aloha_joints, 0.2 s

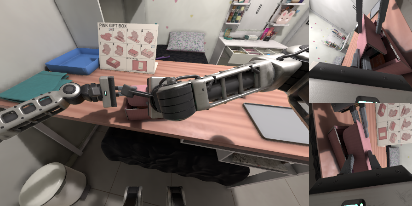R joints 92 22 -95 132 36 -86 15, 410 20 125, 74 29 -61, 63 1 78, 42. L joints 43 59 -54 112 131 -29 -131, 456 84 116, 32 -93 -18, -45 2 -89, 7. Torso joints 361. Base. Head 0 46. Camera 120 0 385, 70 0 -72, 0 -100 0
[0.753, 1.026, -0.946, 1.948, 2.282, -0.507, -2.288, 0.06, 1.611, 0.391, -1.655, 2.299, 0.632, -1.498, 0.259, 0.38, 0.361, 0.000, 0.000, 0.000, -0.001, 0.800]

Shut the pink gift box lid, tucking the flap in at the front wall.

[0.677, 1.013, -0.897, 1.946, 2.298, -0.508, -2.403, 0.00, 1.592, 0.369, -1.685, 2.303, 0.583, -1.534, 0.287, 0.41, 0.361, 0.000, 0.000, 0.000, -0.001, 0.799]
